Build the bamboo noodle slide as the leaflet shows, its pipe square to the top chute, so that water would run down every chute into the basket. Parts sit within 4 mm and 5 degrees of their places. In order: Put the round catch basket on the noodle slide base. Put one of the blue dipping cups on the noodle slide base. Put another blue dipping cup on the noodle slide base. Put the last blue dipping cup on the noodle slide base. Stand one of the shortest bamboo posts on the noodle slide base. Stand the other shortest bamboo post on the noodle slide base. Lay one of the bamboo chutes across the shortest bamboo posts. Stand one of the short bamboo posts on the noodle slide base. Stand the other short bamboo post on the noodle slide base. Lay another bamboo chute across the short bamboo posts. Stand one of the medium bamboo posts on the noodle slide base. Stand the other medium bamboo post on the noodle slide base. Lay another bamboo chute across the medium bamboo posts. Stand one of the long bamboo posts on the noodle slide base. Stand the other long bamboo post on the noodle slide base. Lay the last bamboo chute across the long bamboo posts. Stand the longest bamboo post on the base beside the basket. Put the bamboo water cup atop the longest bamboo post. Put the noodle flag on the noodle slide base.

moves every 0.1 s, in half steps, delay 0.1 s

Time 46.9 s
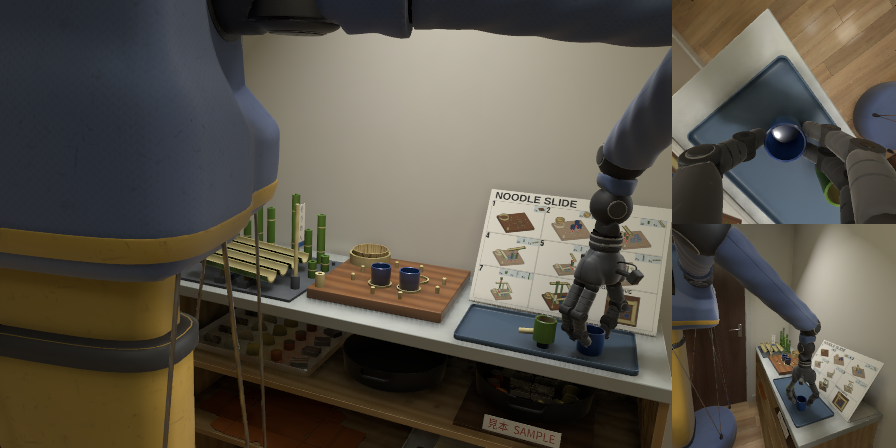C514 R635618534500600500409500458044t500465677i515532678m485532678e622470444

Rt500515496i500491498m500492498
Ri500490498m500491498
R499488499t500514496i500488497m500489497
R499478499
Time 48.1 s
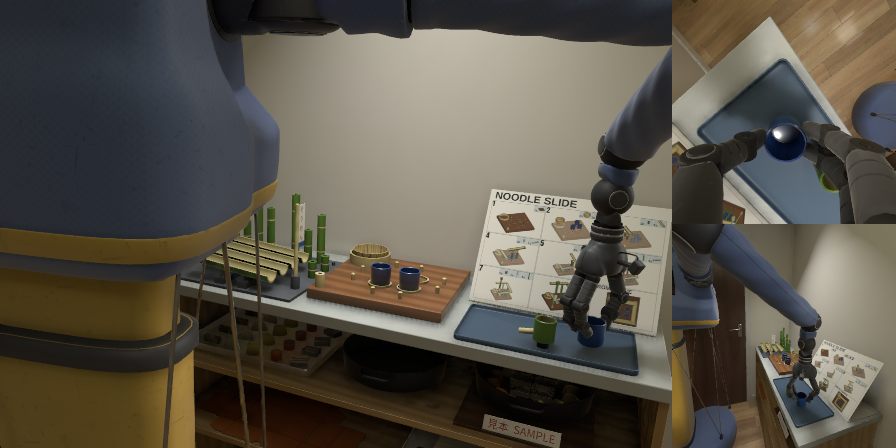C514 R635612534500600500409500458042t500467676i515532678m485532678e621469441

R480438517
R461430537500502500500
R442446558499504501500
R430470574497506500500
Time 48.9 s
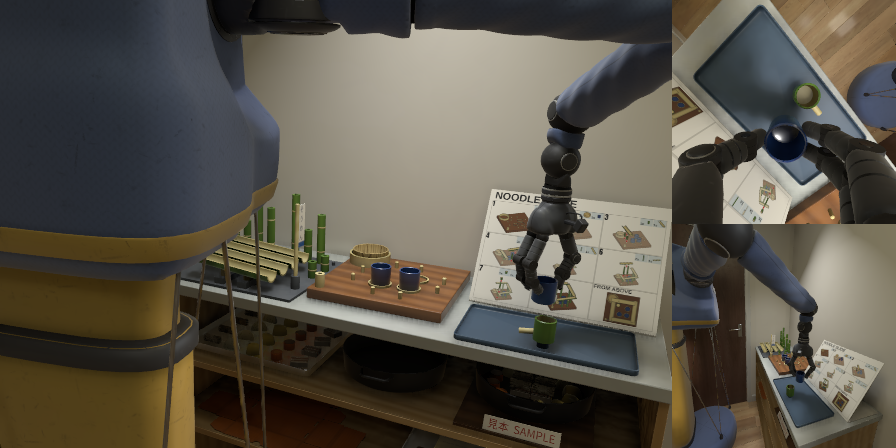C514 R612599559501600499407500464042t500467676i515532678m485532678e624467462

R421500577500506500500e500496599
R421498580500506500500
R420500581
R420500578501504501500
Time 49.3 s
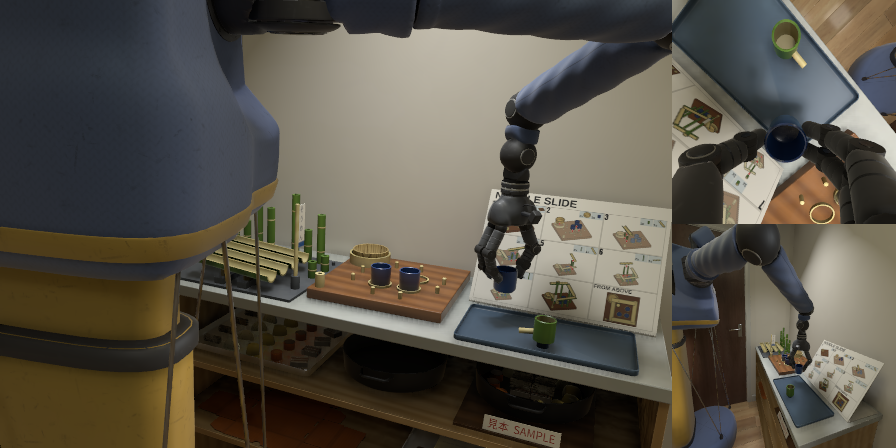C514 R595600576501600498405500468042t500467676i515532678m485532678e623466484

R423498578501506501500
R424498577500506500500e481498599
R423498578500506500500
R421498580500506500500
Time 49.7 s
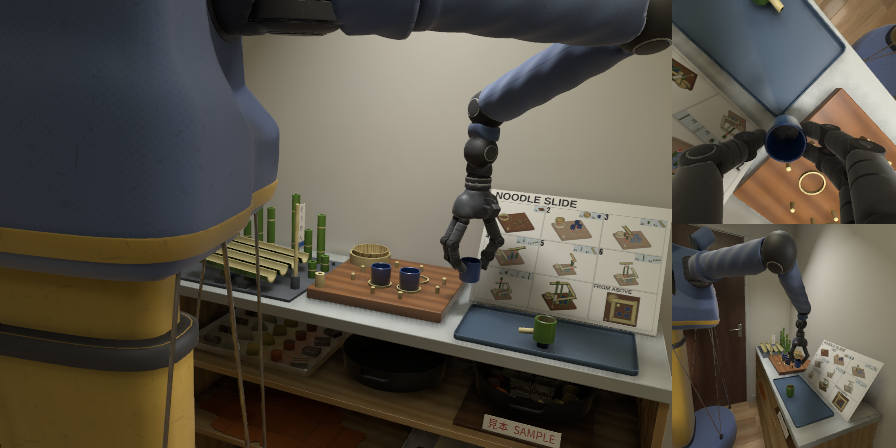C514 R579601593500600499404500472042t500467676i515532678m485532678e619467506

R421498577500506500500
R423500575500506500500
R424500577501506501500e459508595
R432502568501504501500e461504585
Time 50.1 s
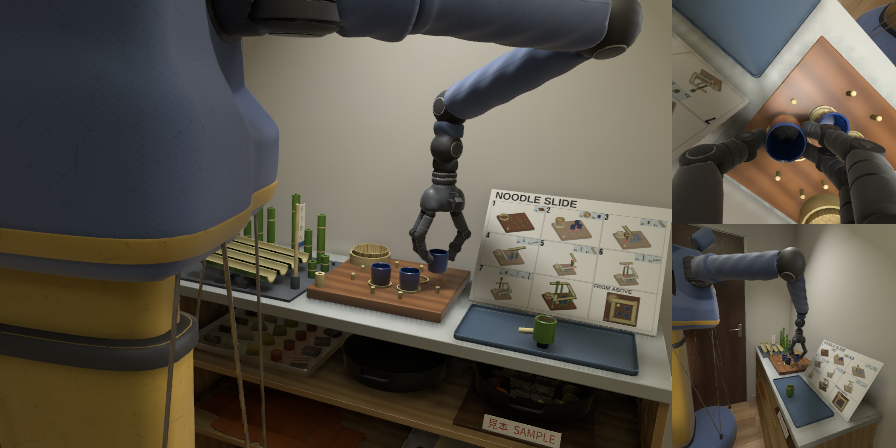C514 R563601610500600498403500477042t500467676i515532678m485532678e611468527

R452512545e471512558
R476520521501502499500
R492516506
R497514497
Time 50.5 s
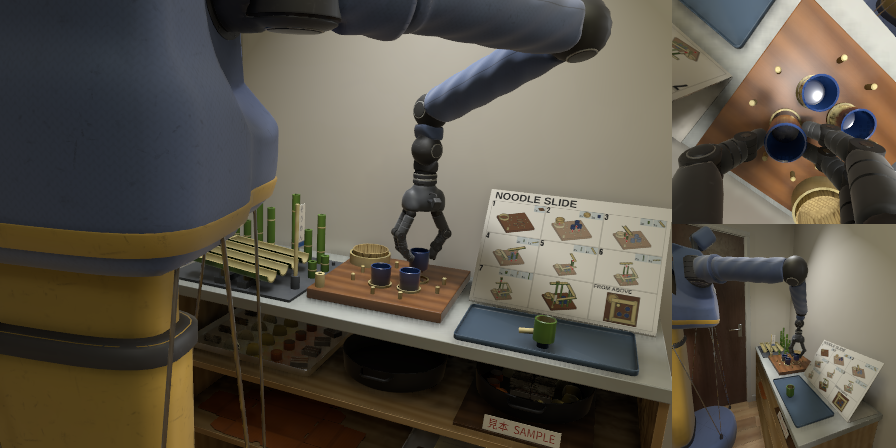C514 R556605617500600498402500478042t500467676i515532678m485532678e606470536

R500506497
R499502499
hold
R496498499
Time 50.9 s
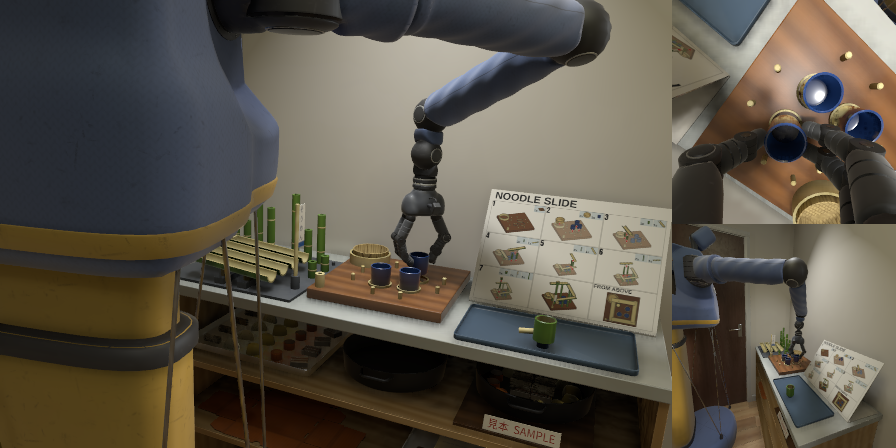C514 R556607617500600498402500478042t500467676i515532678m485532678e606471536

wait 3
R499496499
hold
R499496499
hold
hold
R499500499
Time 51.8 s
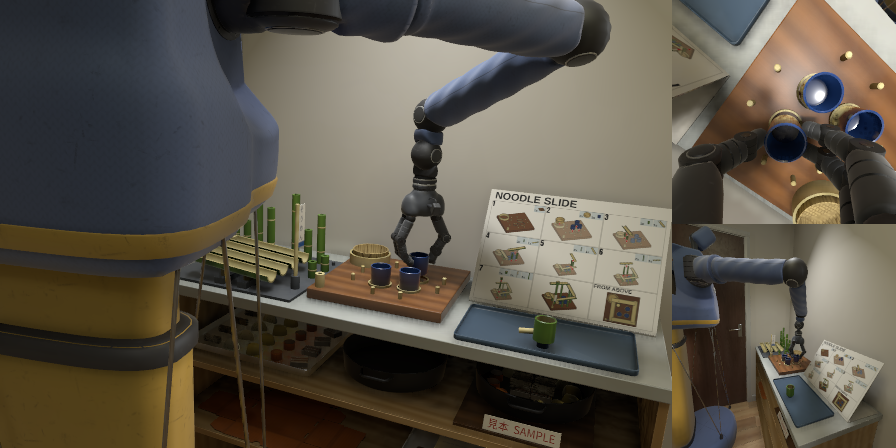C514 R556607617500600498402500478042t500467676i515532678m485532678e606471536

R499506499
R497506497500500503500
R497502497
R499502499
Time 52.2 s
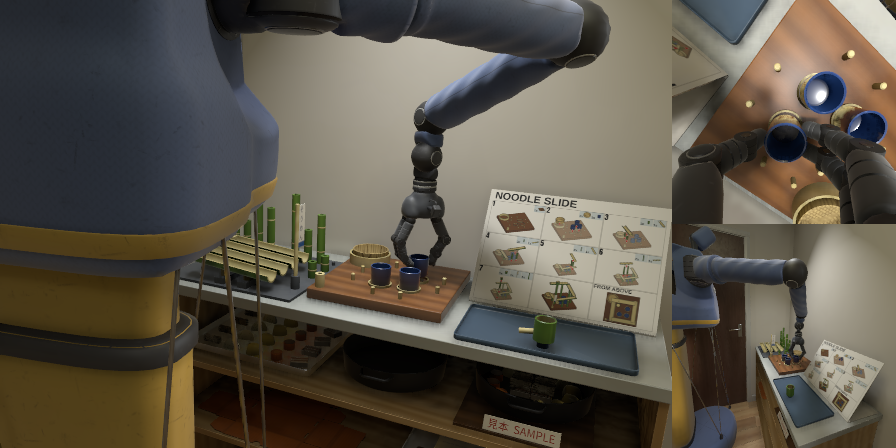C514 R556608617499600498402499478042t500467676i515532678m485532678e607472535

R497504500
R496506499
R497506497
R499508499
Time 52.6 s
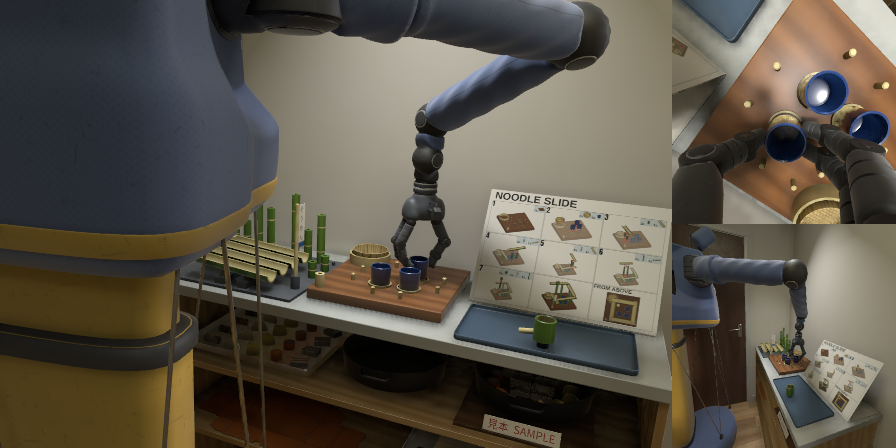C514 R556610617499600498402499478042t500467676i515532678m485532678e606473536

R499508499
hold
hold
hold
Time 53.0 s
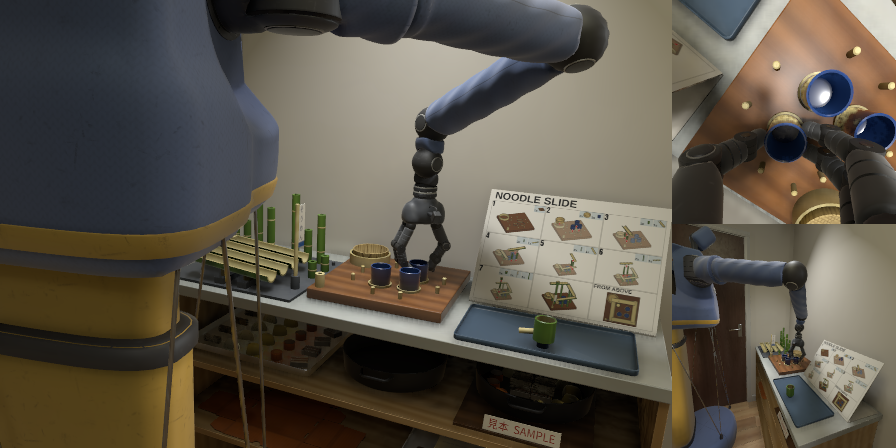C514 R556612617499600498402499478042t500467676i515532678m485532678e606474536

hold
Rt500507499i500494499m500495499
Rt500499500i500499500m500499500
Rt500499500i500502500m500502500
Rt500498500i500503500m500503500
Rt500497500i500504500m500504500
Rt500493500i500506500m500506500
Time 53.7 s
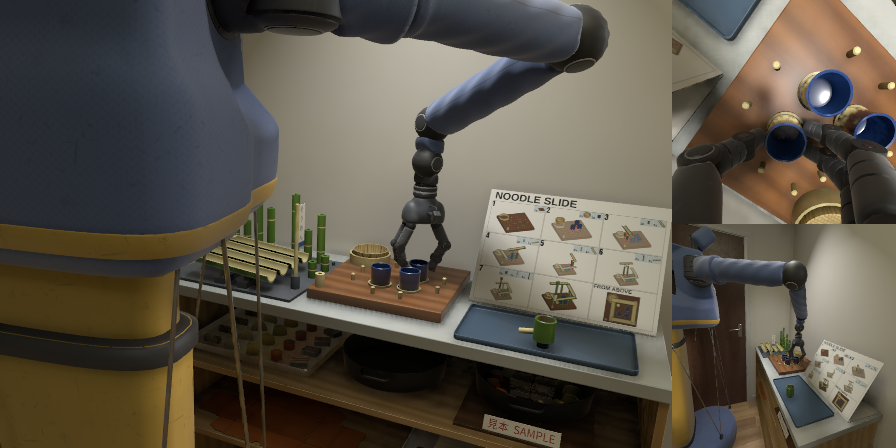C514 R556612617499600498402499478048t500464677i515535678m485535678e606474536

Rt500494500m500504500
Rm500503500
Rt500499500
hold
R497488497
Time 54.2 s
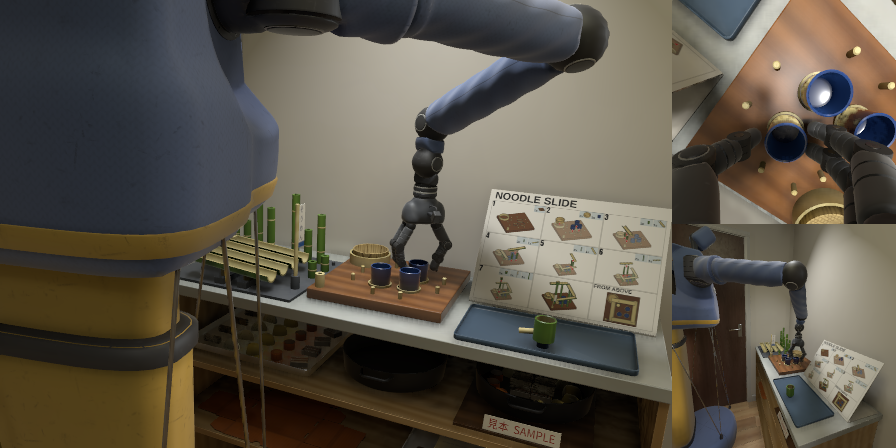C514 R556612617499600498402499478058t500459677i515540678m485539678e606474536

R497474497
R493452501501498499500
R483430506500494500500e501468501
R460430517500486500500t500509500i500491500m500492500e489464523
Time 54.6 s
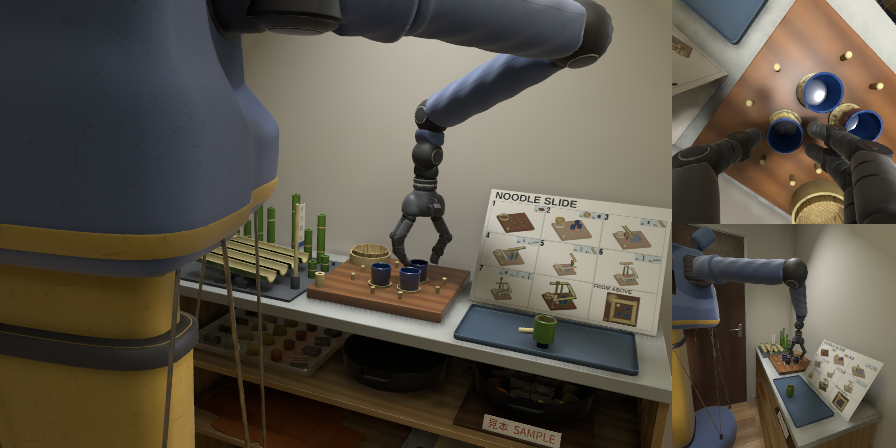C514 R555603617499600499403499476058t500459677i515540678m485539678e607470535

R431454533500474500500t500512500i500488500m500488500e471476552
R410482543499466501500t500512500i500488500m500488500
R404502546497464500500t500503500i500498500m500498500
R405504547499464501500t500507498i500494498m500495499
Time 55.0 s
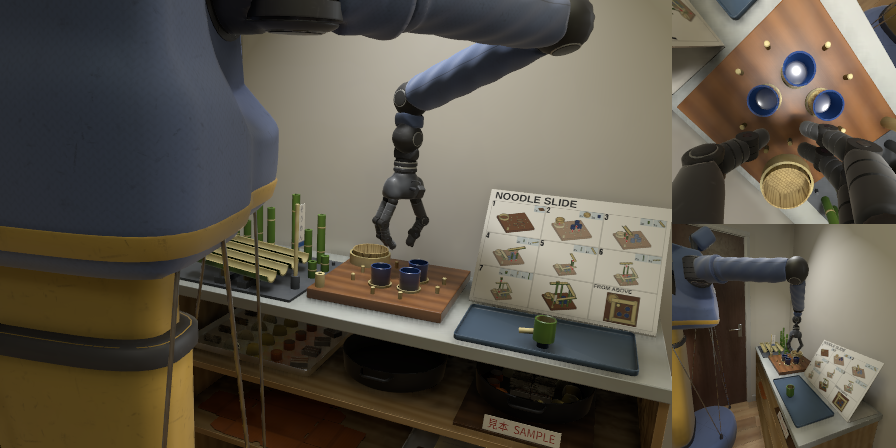C514 R538598626499600498411498455035t500471677i515528678m485528678e599467549

R407506543500464503500t500502500i500498500m500499500
R407506540501464501500t500507498i500494499m500495499e440506575
R405508541501464501500t500499501i500500501m500499501e435504574
R405508544500464500500t500503500i500498500m500498500e430508574
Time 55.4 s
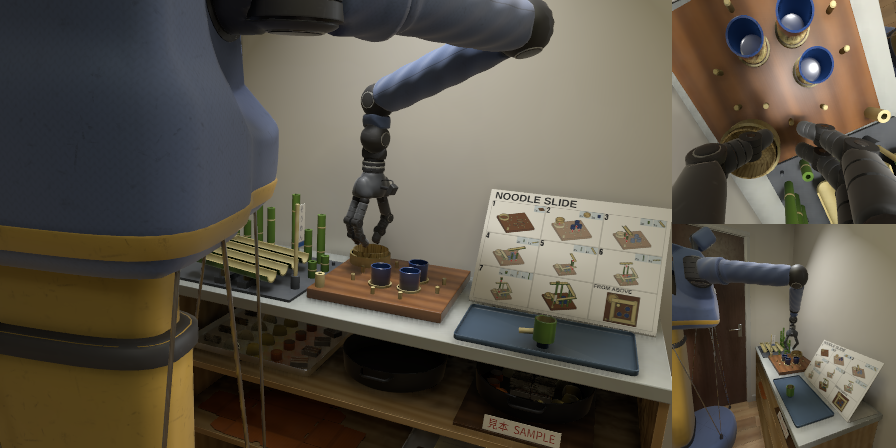C514 R519600635498600497426497433027t500476676i515524678m485525677e586467565

R407508543500464500500t500497501i500501500m500500501e427508571
R408508541500464503500i500501500e430506563
R415506540500468503500
R436518527500476500500
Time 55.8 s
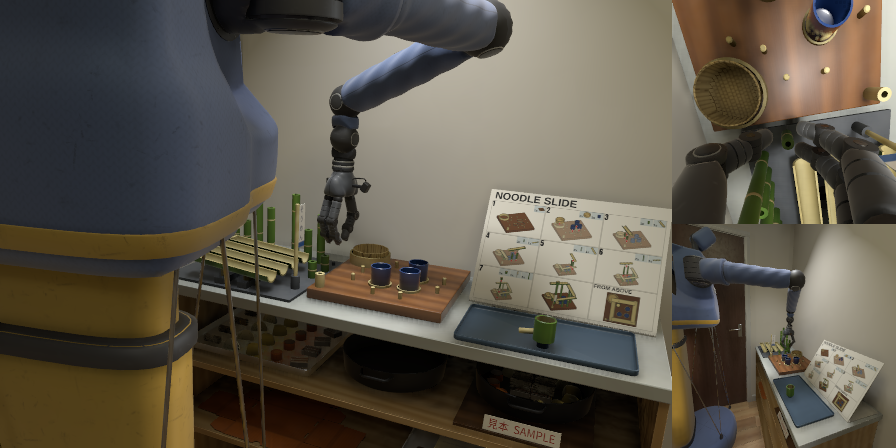C514 R500603644498600496446495416030t500473676i515525678m485526678e570468579

R465520516503486500500
R489522503
R499514499
R499508499
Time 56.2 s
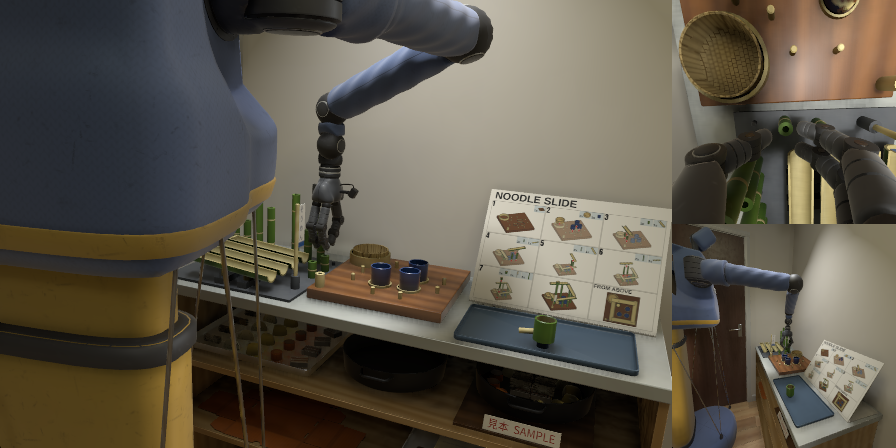C514 R495607647498600497451496413030t500473676i515525678m485526678e566471582

R499504499
R497502497
hold
hold
